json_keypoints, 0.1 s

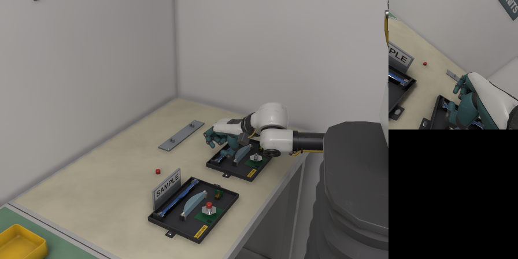R 410 -371 853, 29 -14 -95, 88 -35 32, 11, tips 18 28 106, 18 65 108, 6 43 74, -10 40 66, -22 39 60. Base. Camera 217 608 1477, 23 -85 -48, -97 -25 -1
{"arm": {"points": [375.8, -354.0, 966.4, 396.7, -365.8, 847.8, 423.9, -376.5, 857.7], "thumb": [17.5, 28.5, 106.3], "index": [17.9, 65.2, 108.0], "middle": [6.3, 43.5, 73.9], "ring": [-9.8, 40.3, 65.8], "little": [-21.6, 39.3, 59.6]}, "base": [0.0, 0.0, 0.000]}

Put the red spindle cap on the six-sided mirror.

{"arm": {"points": [408.3, -339.9, 965.9, 430.6, -350.7, 847.5, 458.6, -357.9, 857.4], "thumb": [17.6, 28.4, 106.3], "index": [17.9, 65.3, 108.0], "middle": [6.2, 43.5, 73.5], "ring": [-9.9, 40.4, 65.5], "little": [-21.4, 39.4, 59.6]}, "base": [0.1, 0.0, 0.000]}
